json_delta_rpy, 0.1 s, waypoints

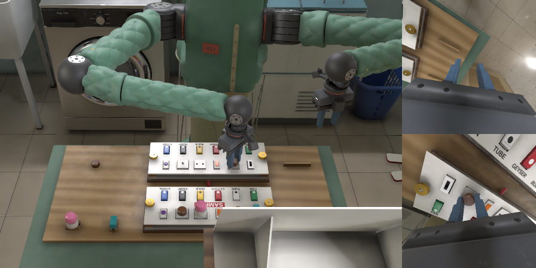R 674 56 72, 0 0 -100, 76 -65 0, 25. L 589 341 179, 0 0 -100, -34 94 0, 38. Base. Camera 1801 -2 1232, -73 -3 -68, -6 100 2

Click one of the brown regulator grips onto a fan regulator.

{"right": {"position": {"x": -0.1, "y": -0.3, "z": -9.2}, "rotation": {"roll": 0.1, "pitch": 0.1, "yaw": -0.2}, "grip": 0.15}, "left": {"position": {"x": 0.8, "y": 0.4, "z": -0.7}, "rotation": {"roll": 0.1, "pitch": 0.4, "yaw": 0.4}}}
